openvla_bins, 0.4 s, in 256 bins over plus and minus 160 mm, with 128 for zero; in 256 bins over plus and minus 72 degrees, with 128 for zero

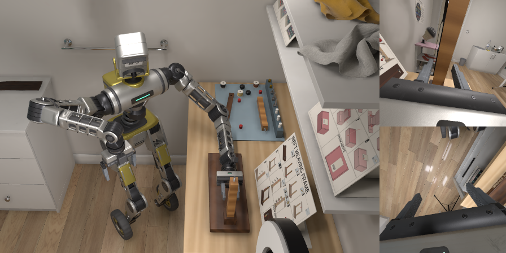R -275 172 1500, 0 73 68, 80 -41 44, 110. L 170 290 1558, -1 68 -73, -100 -1 1, 46. Base. Camera 1437, 0 -73 -68

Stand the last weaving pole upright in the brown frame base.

128 128 128 128 128 128 255 127 92 164 130 130 127 106 128 128 128
